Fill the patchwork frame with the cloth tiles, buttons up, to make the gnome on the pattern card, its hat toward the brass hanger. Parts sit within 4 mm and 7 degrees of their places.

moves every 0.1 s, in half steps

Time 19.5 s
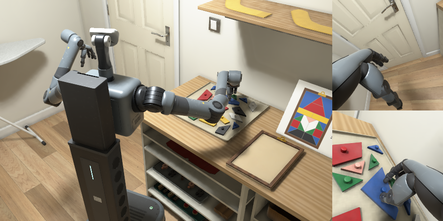C534 R590766674500600500516500599015t517525623i525568625m506544575r487540567e552719568 L373716707501600501460501408096t517513622i529394623m506393625r482393621e336738635

hold
R501504498
R501506498
R500500500
hold
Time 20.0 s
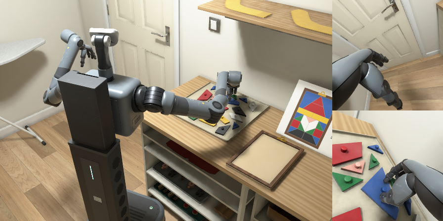C534 R590766674500600500516500599015t517525623i525568625m506544575r487540567e552719568 L373716707501600501460501408096t517513622i529394623m506393625r482393621e336738635

hold
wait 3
R501500498t500502500i500497499
Rt500505500i500494500
hold
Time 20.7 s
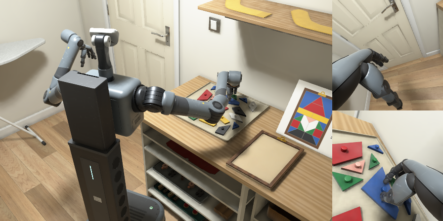C534 R590766674500600500516500599011t517527623i525565625m506544575r487540567e552719568 L373716707501600501460501408096t517513622i529394623m506393625r482393621e336738635

Rt500504500i500496500
Rt500504500i500494500
hold
Rt500501500i500495500
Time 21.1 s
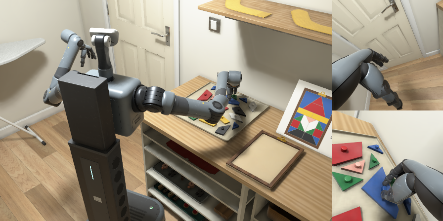C534 R590766674500600500516500599003t517531624i525559625m506544575r487540567e552719568 L373716707501600501460501408096t517513622i529394623m506393625r482393621e336738635

Rt500499500i500494500
Rt500501500i500497499
Rt500504499i500496498m500500498r500500498
Rt500505499i500498498m500500497r500500497
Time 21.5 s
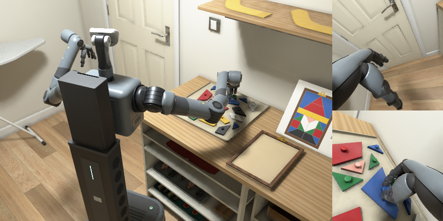C534 R590766674500600500516500599003t517531624i524556625m506544574r487540566e552719568 L373716707501600501460501408096t517513622i529394623m506393625r482393621e336738635

Rt501507499i500496499m500500497
Rm500500497r500500497
Rt501505499
Rm500500498
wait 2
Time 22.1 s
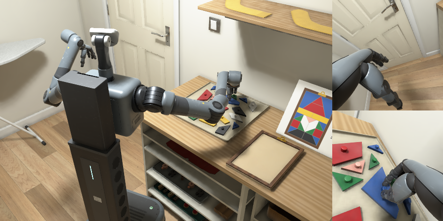C534 R590766674500600500516500599002t517532624i524557625m506544570r487540562e552719568 L373716707501600501460501408096t517513622i529394623m506393625r482393621e336738635

hold
R500500500
R500484500
R500466500
R502448494500504500500
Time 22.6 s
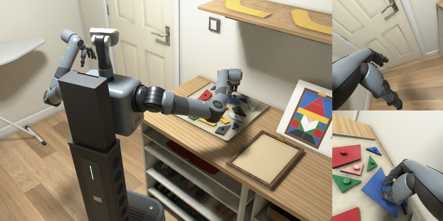C534 R590761674500600500517500599002t517532624i524557625m506544570r487540562e553718568 L373716707501600501460501408096t517513622i529394623m506393625r482393621e336738635

R502442484500508500500
R512458462500522500500
R521480437500538500500
R527494412500550500500
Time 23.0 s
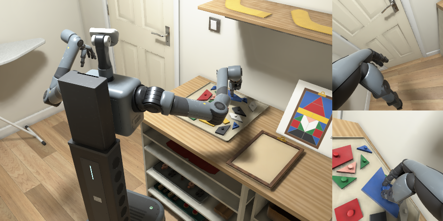C534 R594754664500600500537500593002t517532624i524557625m506544570r487540562e555714559 L373716707501600501460501408096t517513622i529394623m506393625r482393621e336738635

R532498395500560500500
R533500389500564500500
R533500389500566500500
R535500389500566500500
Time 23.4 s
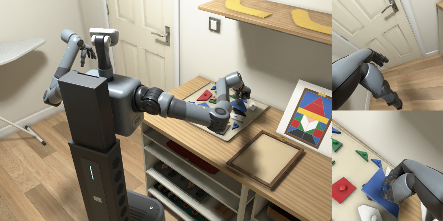C534 R601754639501600500576499565002t517532624i524557625m506544570r487540562e554709539 L373716707501600501460501408096t517513622i529394623m506393625r482393621e336738635

R536502387499566502500
R536502387498566501500
R536500387498566499500
R536500387498566499500
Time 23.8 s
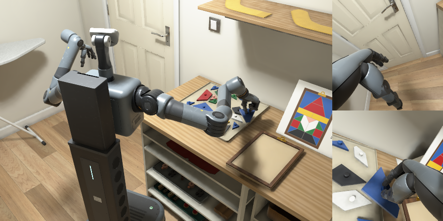C534 R608753618500600501596499527002t517532624i524557625m506544570r487540562e550705526 L373716707501600501460501408096t517513622i529394623m506393625r482393621e336738635

R536502387498566501500
R536502385498568501500
R536502385498568499500
R535504389498564499500
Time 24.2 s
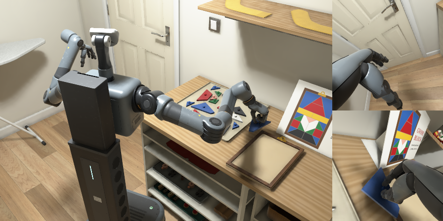C534 R616753591501600501596499472002t517532624i524557625m506544570r487540562e546708519 L373716707501600501460501408096t517513622i529394623m506393625r482393621e336738635

R533508397498560501500
R525516420498548501500e495508495
R517524444498532501500e497504497
R508526469498518501500
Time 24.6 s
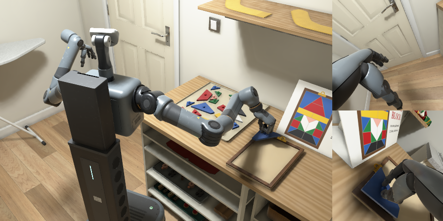C534 R621757575500600500583500444002t517532624i524557625m506544570r487540562e545710517 L373716707501600501460501408096t517513622i529394623m506393625r482393621e336738635

R503520488
R501512498500502500500
R501504498
hold
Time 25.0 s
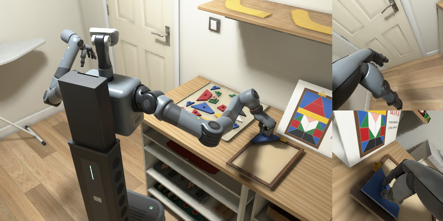C534 R622759575500600500582500443002t517532624i524557625m506544570r487540562e544711517 L373716707501600501460501408096t517513622i529394623m506393625r482393621e336738635

hold
hold
R499500496
R500502492498500499500
R500502492
